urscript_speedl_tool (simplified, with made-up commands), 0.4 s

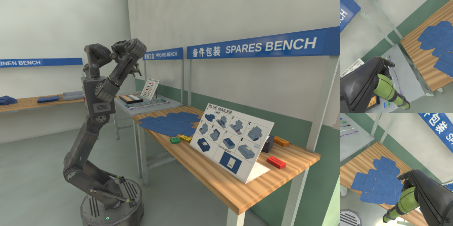R -282 109 1304, 0 100 0, 86 0 50, 72, tips 15 -12 123, 16 105 124, 6 43 75, -10 40 66, -21 39 60. L -404 147 1637, 0 100 0, -86 0 -50, 72, tips 15 12 123, 16 -105 124, 6 -43 75, -10 -40 66, -21 -39 60. Base. Camera 543, -1 31 95, 100 3 0

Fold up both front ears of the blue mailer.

right: speedl(in_tool([0.000, 0.000, 0.000, 0.00, 0.00, 0.00]), a=5)
right: rq_move(66)
right: set_thumb([0.000, 0.000, 0.000])
right: set_index([0.000, 0.000, 0.000])
right: set_middle([0.000, 0.000, 0.000])
right: set_ring([0.000, 0.000, 0.000])
right: set_little([0.000, 0.000, 0.000])
left: speedl(in_tool([-0.034, -0.028, 0.065, 0.01, 0.05, -0.09]), a=5)
left: rq_move(66)
left: set_thumb([0.000, 0.000, 0.000])
left: set_index([0.000, 0.000, 0.000])
left: set_middle([0.000, 0.000, 0.000])
left: set_ring([0.000, 0.000, 0.000])
left: set_little([0.000, 0.000, 0.000])
set_base([0.000, 0.000, 0.000])
